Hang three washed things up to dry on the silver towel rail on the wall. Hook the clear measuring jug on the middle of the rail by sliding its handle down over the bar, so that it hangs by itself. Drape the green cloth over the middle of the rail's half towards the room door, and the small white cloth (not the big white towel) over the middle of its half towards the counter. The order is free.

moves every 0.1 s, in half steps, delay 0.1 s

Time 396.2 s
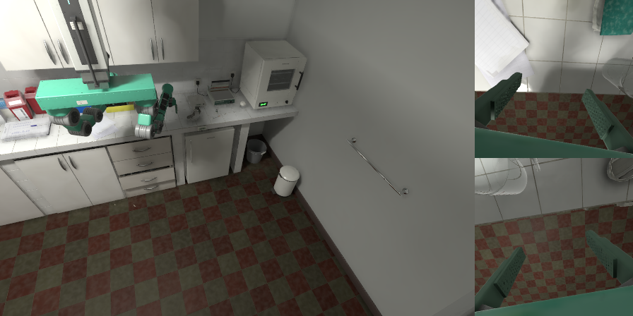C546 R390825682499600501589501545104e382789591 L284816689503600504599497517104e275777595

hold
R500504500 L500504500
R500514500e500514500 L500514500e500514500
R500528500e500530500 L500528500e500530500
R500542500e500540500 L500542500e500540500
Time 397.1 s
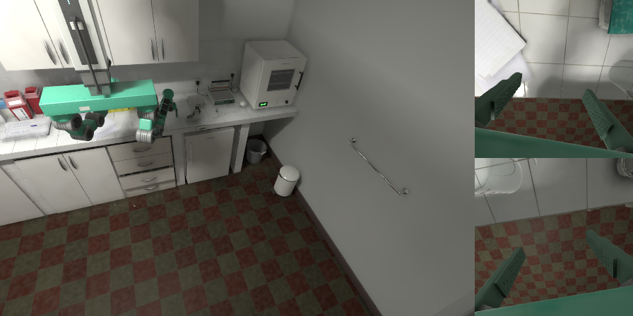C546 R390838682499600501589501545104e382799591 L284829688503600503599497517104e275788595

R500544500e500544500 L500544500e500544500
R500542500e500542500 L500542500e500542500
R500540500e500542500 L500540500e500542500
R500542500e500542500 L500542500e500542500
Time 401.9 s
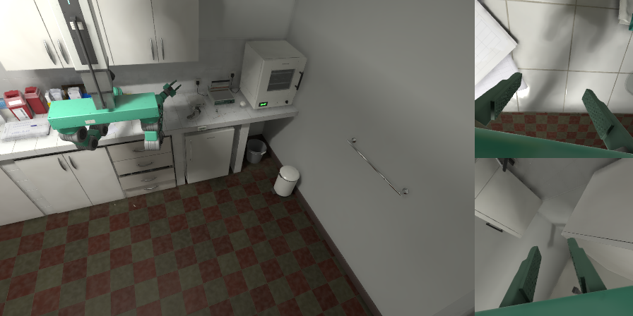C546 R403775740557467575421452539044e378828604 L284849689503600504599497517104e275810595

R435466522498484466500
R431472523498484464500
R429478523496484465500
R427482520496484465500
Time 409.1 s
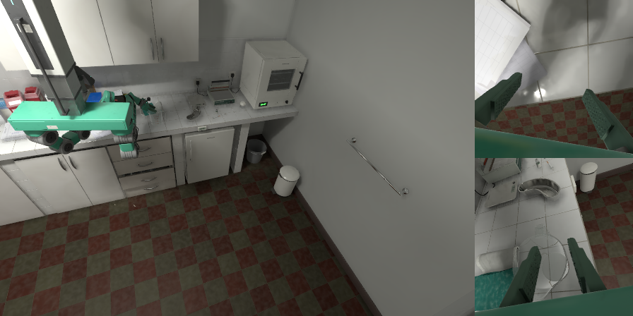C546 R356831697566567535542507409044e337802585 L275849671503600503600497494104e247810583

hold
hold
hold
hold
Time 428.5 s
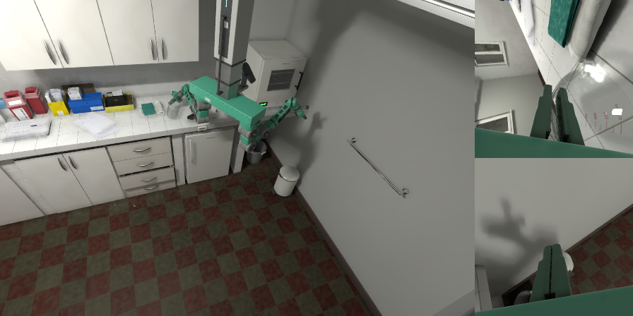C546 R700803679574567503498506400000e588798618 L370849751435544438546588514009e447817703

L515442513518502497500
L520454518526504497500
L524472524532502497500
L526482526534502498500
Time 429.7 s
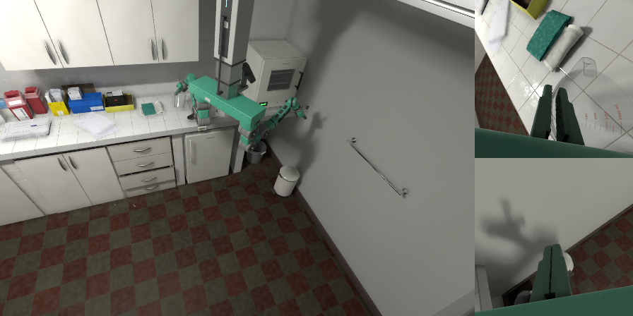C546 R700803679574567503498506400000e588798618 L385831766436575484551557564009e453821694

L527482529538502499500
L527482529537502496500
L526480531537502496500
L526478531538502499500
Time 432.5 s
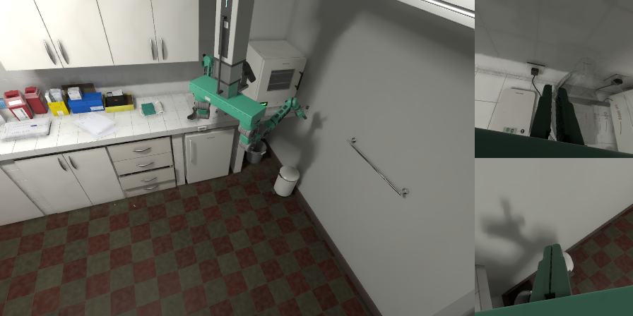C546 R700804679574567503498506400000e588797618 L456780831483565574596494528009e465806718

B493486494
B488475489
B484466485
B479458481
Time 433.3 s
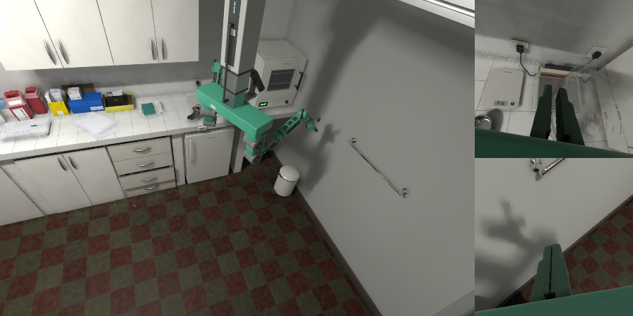C546 R717803632574567496489507401000e599797584 L488780805490565575598494519009e485806694

B470441474
B472444475
B473447476
B477453479
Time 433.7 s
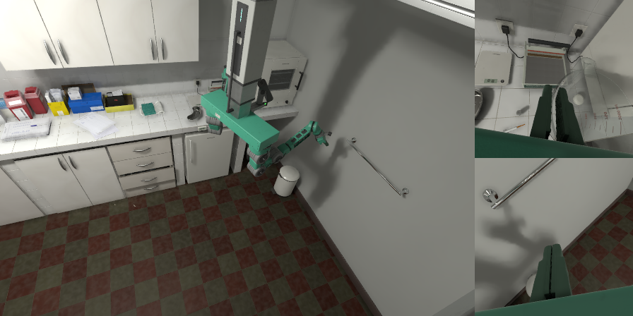C546 R728804589574567490482506402000e607797551 L514780780496566575599494511009e502806670

B480459481
B484467485
B488476489
B493486494
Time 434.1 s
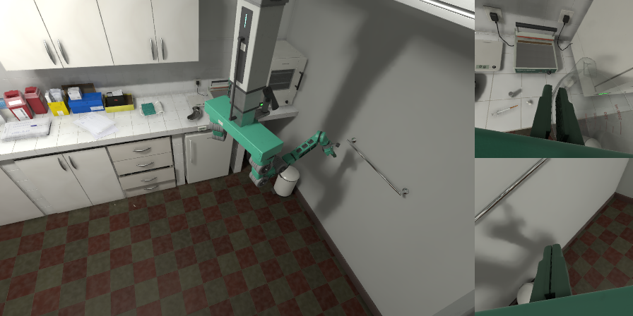C546 R734803560573567487476507403000e611797527 L530780762500565576600494506009e513806651

B498495497
B501499494
B502497486
B503493477
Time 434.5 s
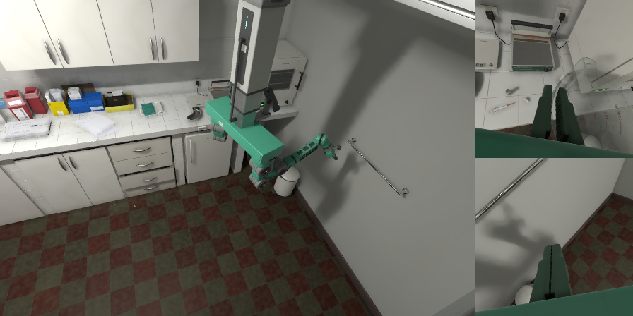C546 R734804554573567485474507404000e612797521 L534780760501565576600494504009e516806648

B504489468
B505487460
B506484452
B506482446
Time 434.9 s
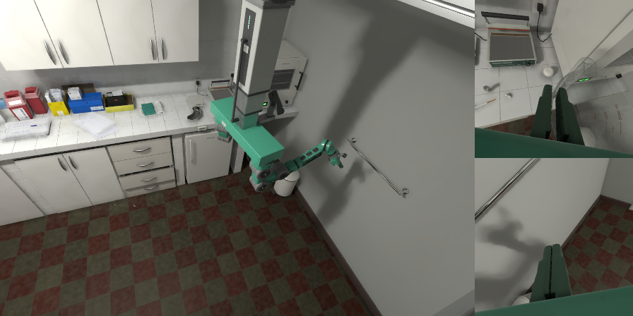C546 R738804531571567478464507407000e613797512 L561780756509565575600494493009e529806647

B507480439
B507479434
B508478430
B508477426
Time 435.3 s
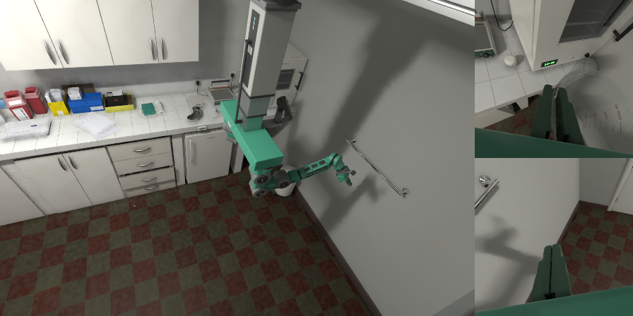C546 R739803487565567464447507415000e613797494 L609780742523565572596494474009e555806642

B508475422
B508474421
B509474419
B509475420
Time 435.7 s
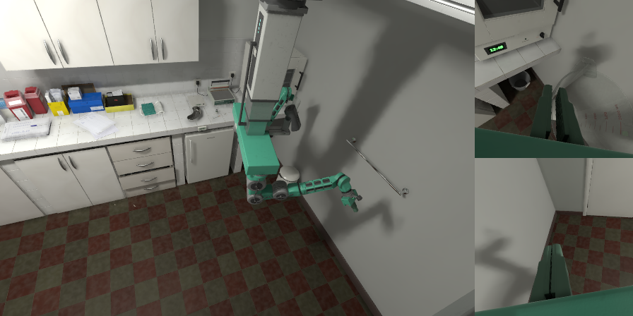C546 R728804433555567450428507430000e607797471 L663780712540566564587494452009e586806628

B509475421
B508475423
B508476426
B508478429
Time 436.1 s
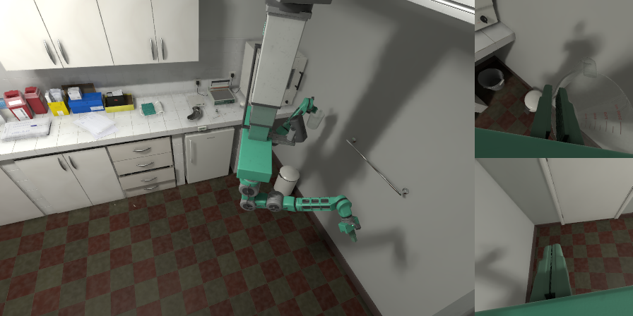C546 R705803384542567438414507449000e596797449 L708780671554566553574494432009e614806607

B507479434
B507481439
B506483446
B505485455
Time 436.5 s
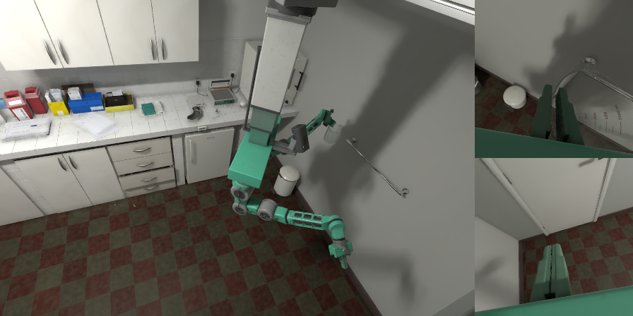C546 R677803348528567431406507467000e583797434 L737780629563566541559494419009e633806584

B505488462
B504491469
B503493478
B501496487
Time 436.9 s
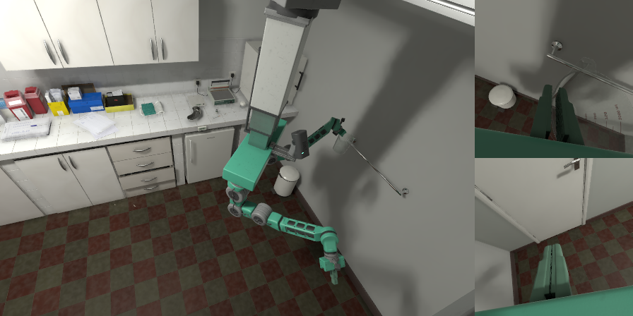C546 R659803331521567428403507478000e574797426 L750780604568565534549494413009e641806569

hold
hold
hold
hold
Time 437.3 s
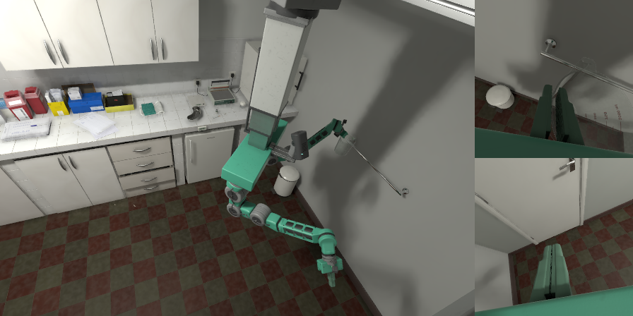C546 R657804330520567428402507480000e572797424 L751780601568565533548494413009e643806566

hold
hold
L521498485500502500500
L543500469500504500500
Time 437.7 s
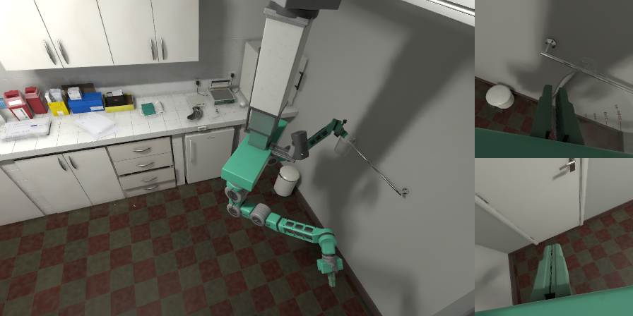C546 R657804329519567428402506480000e572797424 L751780600568565533548494412009e643806566

L564498452498506499500
L577498444499506498500
L585498438501508498500
L589498433501508498500
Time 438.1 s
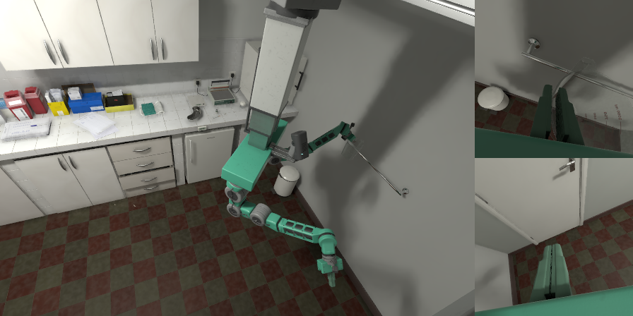C546 R657804329519567428402506480000e572797424 L766780590569566530545494411009e649801563

L589496433499508498500
L588498435498508499500
L583498437500508500500
L576496441501508498500
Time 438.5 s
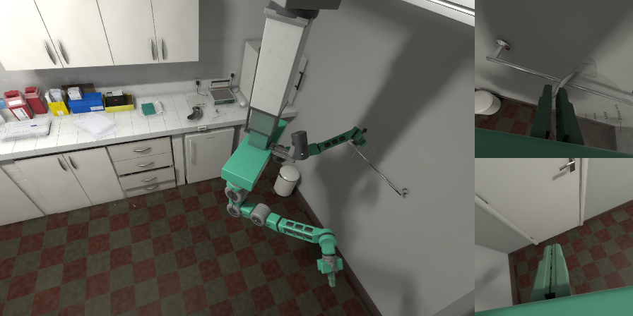C546 R657804329519567428402506480000e572797424 L785780576571566526540494408009e658790558

L559498455499506498500
L540498470499504498500
L521498485
hold
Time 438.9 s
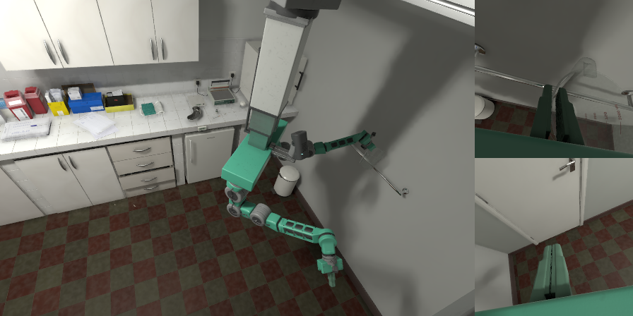C546 R657804329519567428402506480000e572797424 L796780568572565523536493407009e664779554

L500500500
hold
R504502501500500500540 L502502501
R517512511498496499540e503514503 L506520502500502500500e500498500
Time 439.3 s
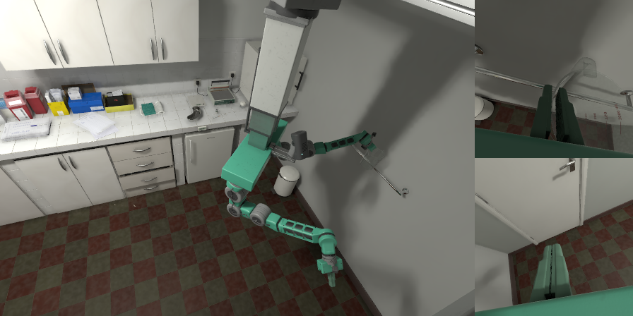C546 R657804329519567428402506480000e572797424 L796780568572565523536493407009e664778554

R532528524498490499540e503512505 L508540502e499518504
R549544538498486501540 L506554502500502500500
R564552544496482501540 L502558501501502496500
R574558551494480500540 L500562500502502494500
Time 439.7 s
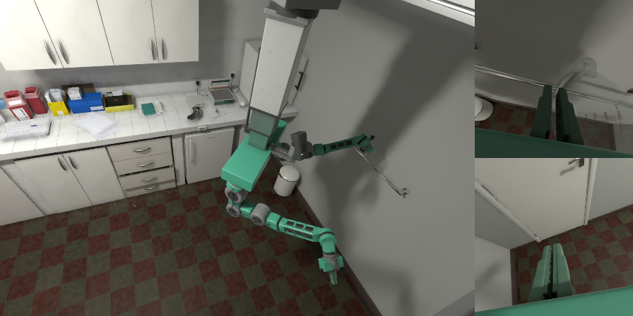C546 R665810335525566429404506472006e573799426 L798789568572565523535494406009e664782554

R574562553494478500540 L496564499502502492500
R574560553494478498500 L497560497504500487500
R574562553494478498500 L499560498505500483500
R576562554494478500500e522550511 L498562499509500478500e482544499
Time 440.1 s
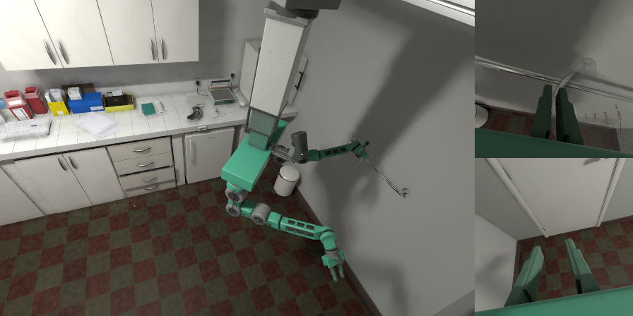C546 R681823347536562431410504457041e575805430 L797802568577559524534494406009e660796554

R576562554494480500500 L500556500510500474500
R576560554494480498500 L500550500510500472500
R574560553494478498500 L499544502510500472500
R569556550496480501500 L505534504510500472500
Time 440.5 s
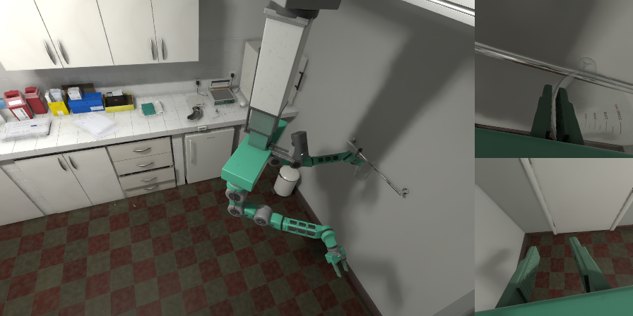C546 R696837358546560434417502444050e579812433 L797814568587542528533495406009e651810553

R562550545496482501500 L508528502509500469500
R548538535496486499500 L508524502509500471500
R531526524498490499500 L506522502510502474500
R517512513 L506516502508502479500
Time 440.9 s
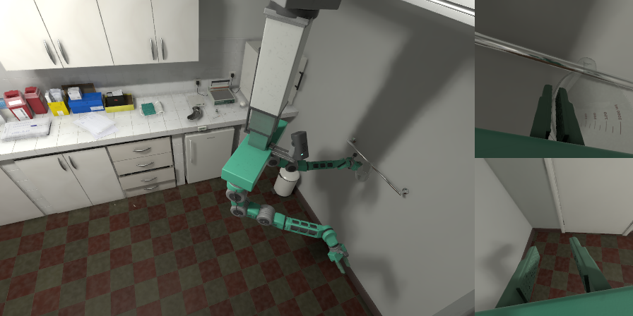C546 R708846367553558438424500435050e584814434 L798820568593520530532495405009e646820553

L504512501506500485500
L502504499
L501502498501500498500
hold
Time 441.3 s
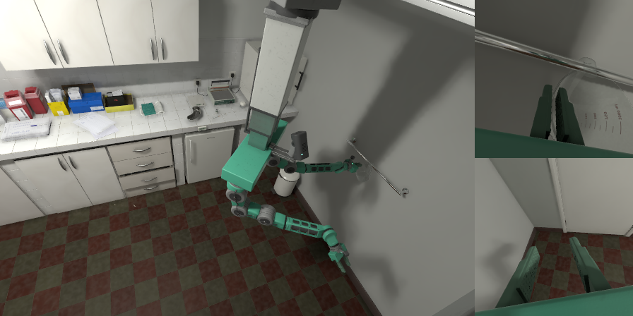C546 R710847368554558439425500434050e585814434 L799822568595510531531496405009e645825553

hold
L500502500500500500533
hold
hold
hold
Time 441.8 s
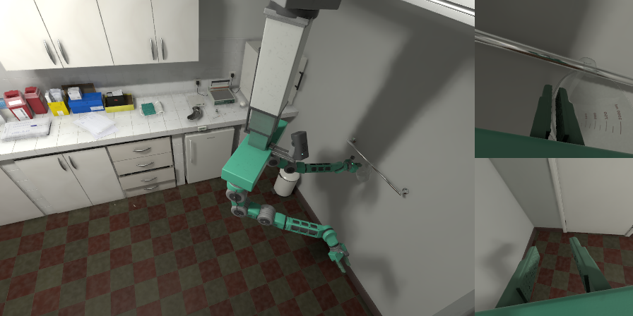C546 R710847368554558439425500434050e585814434 L799822568595510530531495405009e645825553

hold
hold
hold
hold
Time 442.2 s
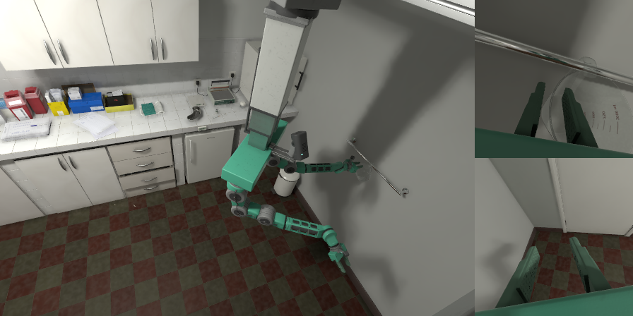C546 R710847368554558439425500434050e585814434 L799823568595510530531495405033e645825553

hold
hold
L479494494
L456488487
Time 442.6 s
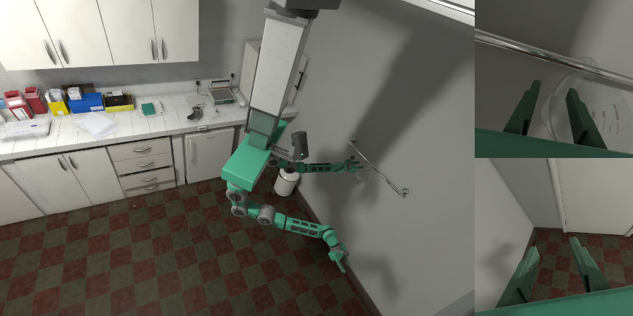C546 R710847368554558439425500434050e585814434 L799822568595510530531495405042e645825553

R498502499 L433484480
L421478477
L413474478499498502500
L409474483498496506521
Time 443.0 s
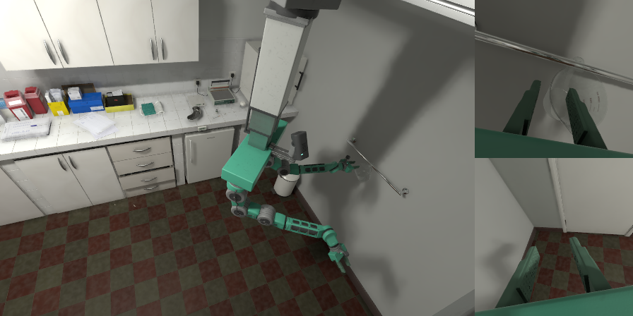C546 R710847368554558439425500434050e585814434 L784818564595511530531495405042e633831552

L415476506496490513500
L427480528493482523500
L438480540492480527500
L445482544492480527500
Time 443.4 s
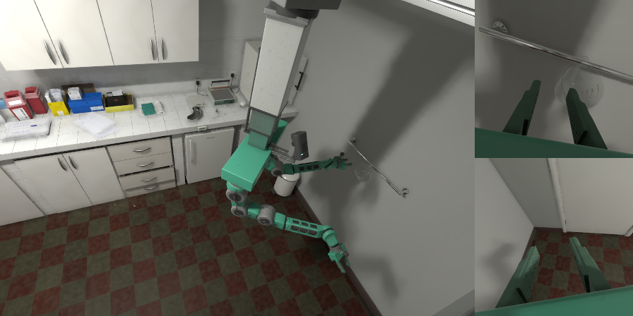C546 R709848368554558439425500434050e585814434 L766813566590523538539496408044e622835551

L449486545492480527500
L456486541493482523500
L466490531494486519500
L474494524496488513500
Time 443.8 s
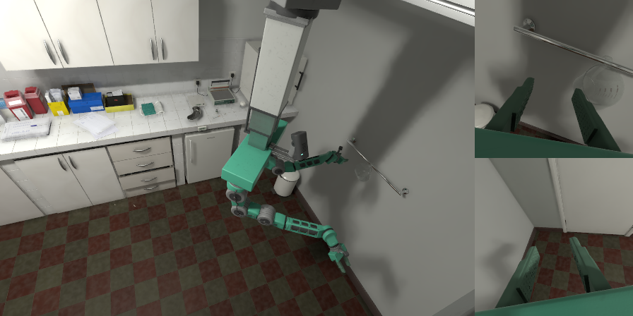C546 R710847368554558439425500434050e585814434 L756810574579540547551499414063e623831552

L486496512
hold
L499500502499500502500
hold
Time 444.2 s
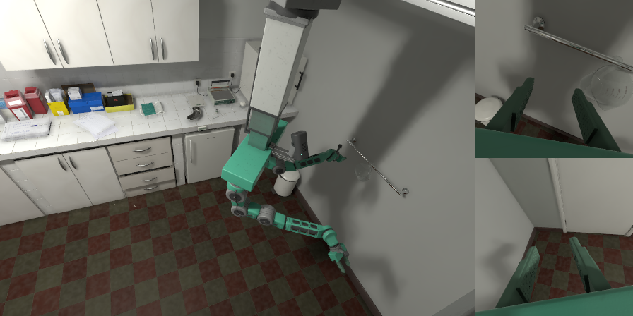C546 R710847368554558439425500434050e585814434 L753810577575544549554500416063e624829552

hold
hold
B499501504
B497503510
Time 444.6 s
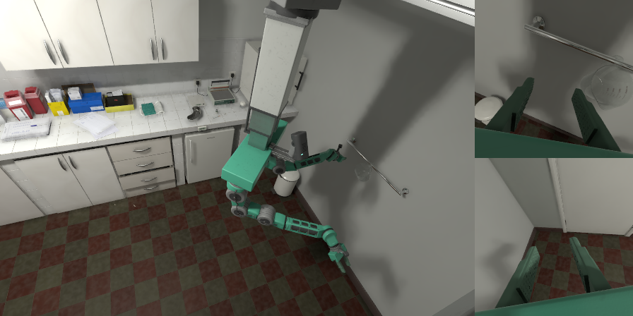C546 R710847368554558439425500434050e585814434 L753810577575544549554500416063e624829552

B495505518
B493507526
L500500500 B491508533
B489510539
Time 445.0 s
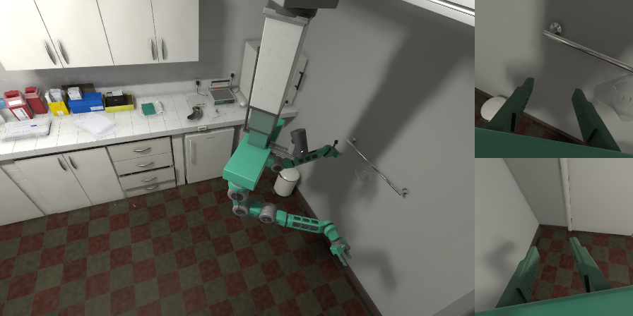C546 R717847381558558442430500429050e587814438 L747810592572544554560500420063e620829558

B487512545
B486513551
B484514557
B482515563
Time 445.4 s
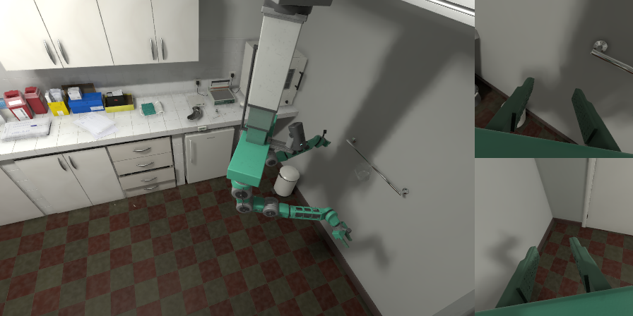C546 R730847412566558451441500420050e593814449 L729810625563544563571500429063e610829572

B481516566
B480518571
B479519575
B478519577
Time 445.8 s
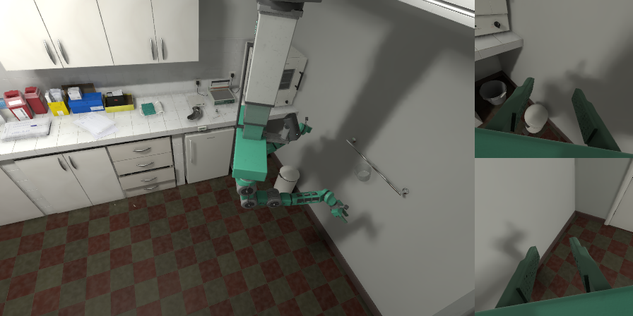C546 R740847460574558466459500409050e598814466 L694810668549544575584500446063e590829590

B477519579
B477520581
B477520582
B476520583
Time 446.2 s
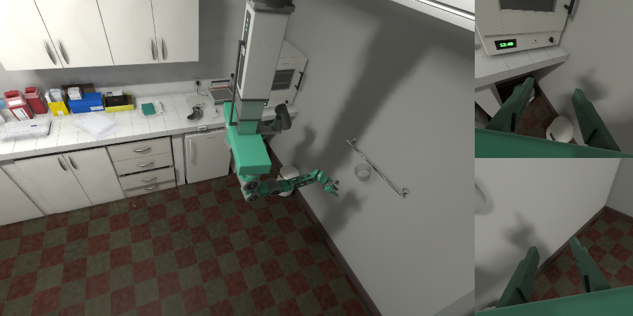C546 R739847516580558485482500402050e600814488 L644810707529544585595500468063e562829606

B476520581
B476520582
B477519580
B478519577
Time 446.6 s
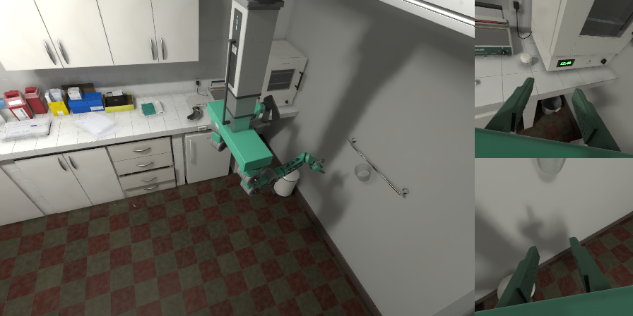C546 R724847573581558506508500400050e596814511 L584810734507544589600500492063e529829615

B479518574
B480518572
B481517567
B483515562
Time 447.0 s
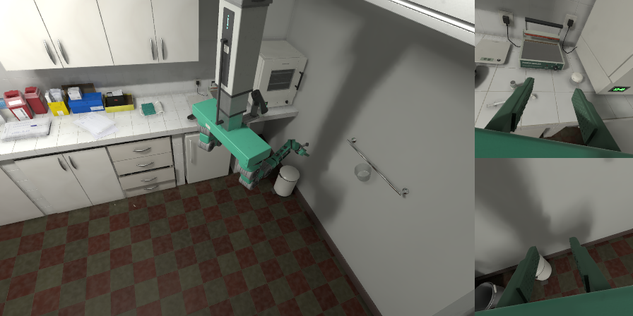C546 R698847618578558524530500405050e588814530 L526810744486544589599500515063e499829616

B484514557
B486513551
B488512545
B489510538
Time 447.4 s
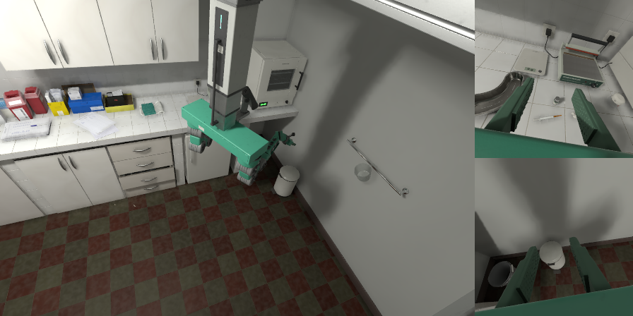C546 R673848648573558537545500411050e579814543 L482810742472544585595500531063e476829612

B491508531
B493506524
B495504518
B497503511
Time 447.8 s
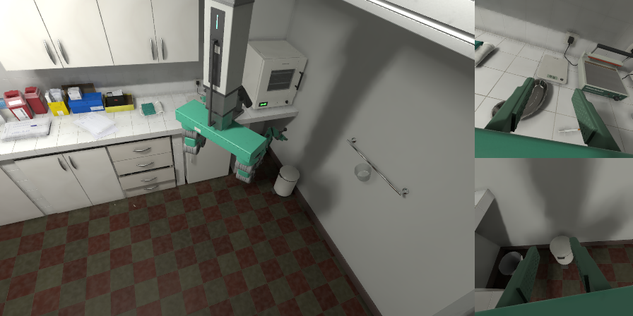C546 R658847662569558543553500415050e573814549 L459810739464544582592500540063e463829608

hold
B501502505
B503504511
B504507519
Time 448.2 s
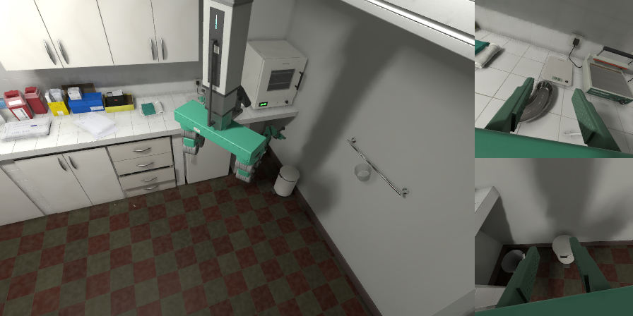C546 R654847665568558545555500417050e571814551 L454810738462545581591500542063e460829607

B505511527
B506514534
B507516541
B508518547
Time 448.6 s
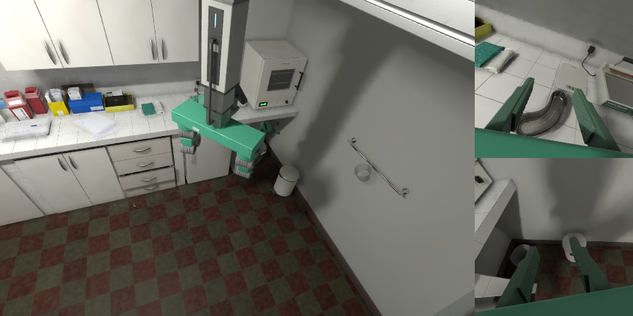C546 R639847683564558551562500422050e567814560 L433810738455544578587500550063e453829608

B509521553
B509523558
B510526564
B511528568
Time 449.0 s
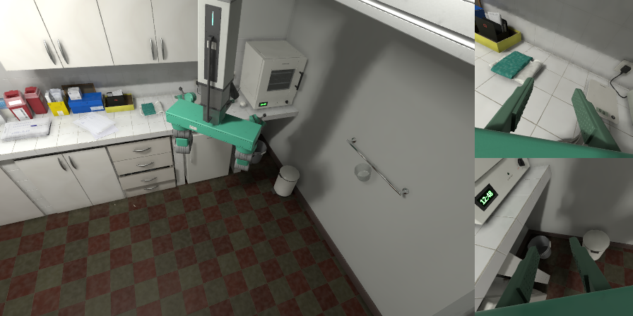C546 R607847713554558561575500433050e558814579 L395810732443544569577500564063e437829607

B512528571
B512530575
B512531577
B513532581
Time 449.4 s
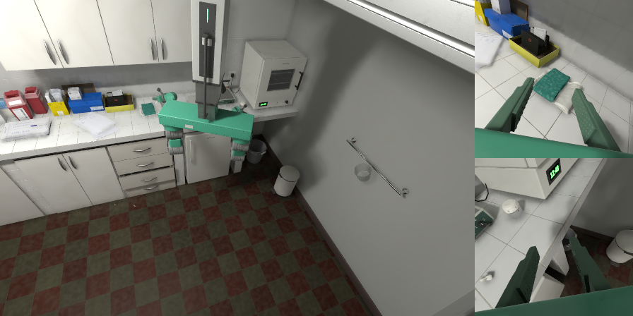C546 R558847744540558571587500451050e539814601 L347810715429544555561500579063e415829602

B513533583
L500500500 B513533583
B513533583
B513533581
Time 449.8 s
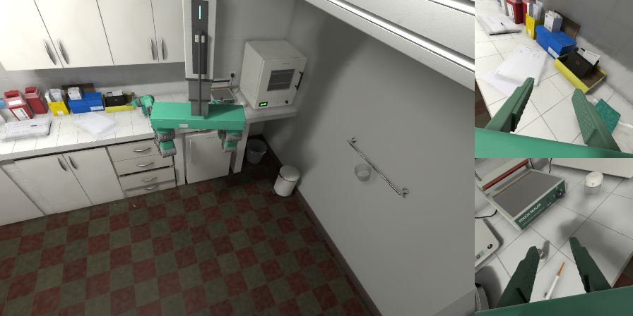C546 R494847764520558579597500475050e513814621 L297810683417544535539500592063e392829591

B513533581
B512531579
B512530576
B512529573
